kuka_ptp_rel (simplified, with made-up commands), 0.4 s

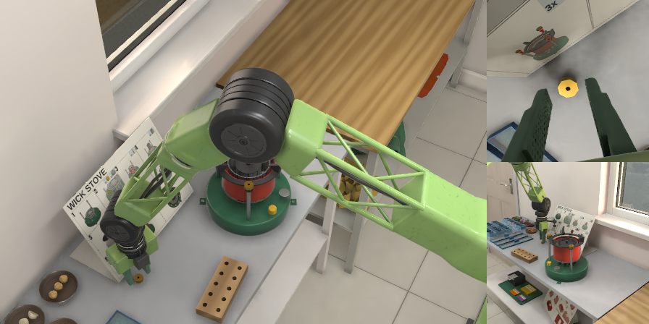R joints -16 59 91 0 31 35, 912 251 15, 0 0 -100, -32 -95 0, 39. Torso joints 609. Base. Camera 246 886 1445, 33 -57 -75, -86 -51 0

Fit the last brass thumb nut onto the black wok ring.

PTP_REL {A1 0.05, A2 0.60, A3 -0.13, A4 -0.01, A5 -0.49, A6 -0.04}
